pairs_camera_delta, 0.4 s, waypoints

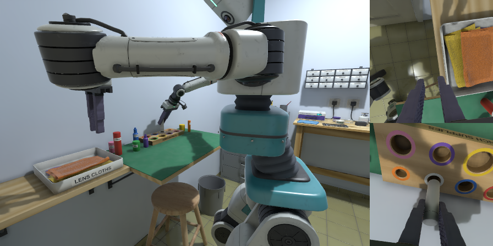R -159 -6 1184, -48 74 47, -53 18 -83, 24. L -285 16 568, -5 97 25, -80 -19 57, 25. Base. Camera 336, -1 -98 -21

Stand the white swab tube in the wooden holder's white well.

R: position x=+1 y=+2 z=+0 grip=-4 | L: position x=+0 y=+0 z=+0
